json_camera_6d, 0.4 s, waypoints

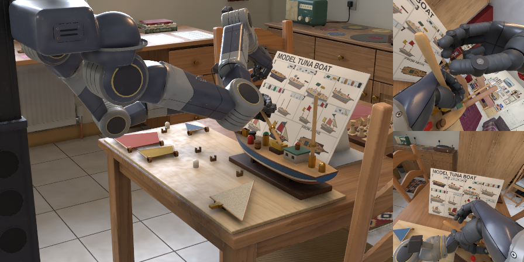R 152 -159 1692, -24 68 69, 91 -9 41, 22, tips 15 28 124, 24 65 125, 7 65 125, -10 40 66, -21 39 60. L 194 -63 1613, 28 29 -91, -96 10 -26, 0, tips 15 -42 124, 24 -51 125, 6 -51 125, -10 -41 60, -21 -41 55. Base. Camera 651, -1 -95 -32
{"right": {"position": [0.152, -0.159, 1.692], "rotation": [-0.344, -0.728, 0.593, 0.907, -0.094, 0.411], "gripper": 0.022, "thumb": [0.015, 0.028, 0.124], "index": [0.024, 0.065, 0.125], "middle": [0.007, 0.065, 0.125], "ring": [-0.010, 0.040, 0.066], "little": [-0.021, 0.039, 0.060]}, "left": {"position": [0.194, -0.063, 1.613], "rotation": [-0.018, -0.952, -0.306, -0.959, 0.103, -0.264], "gripper": 0.000, "thumb": [0.015, -0.042, 0.124], "index": [0.024, -0.051, 0.125], "middle": [0.006, -0.051, 0.125], "ring": [-0.010, -0.041, 0.060], "little": [-0.021, -0.041, 0.055]}, "base": [0.000, 0.000, 0.000]}

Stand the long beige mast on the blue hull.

{"right": {"position": [0.147, -0.145, 1.706], "rotation": [-0.344, -0.727, 0.594, 0.907, -0.093, 0.411], "gripper": 0.015, "thumb": [0.015, 0.032, 0.123], "index": [0.024, 0.064, 0.125], "middle": [0.007, 0.063, 0.125], "ring": [-0.010, 0.040, 0.065], "little": [-0.021, 0.039, 0.058]}, "left": {"position": [0.194, -0.063, 1.613], "rotation": [-0.017, -0.952, -0.307, -0.959, 0.103, -0.264], "gripper": 0.000, "thumb": [0.015, -0.044, 0.123], "index": [0.023, -0.050, 0.125], "middle": [0.006, -0.050, 0.124], "ring": [-0.010, -0.041, 0.060], "little": [-0.021, -0.041, 0.055]}, "base": [0.000, 0.000, 0.000]}
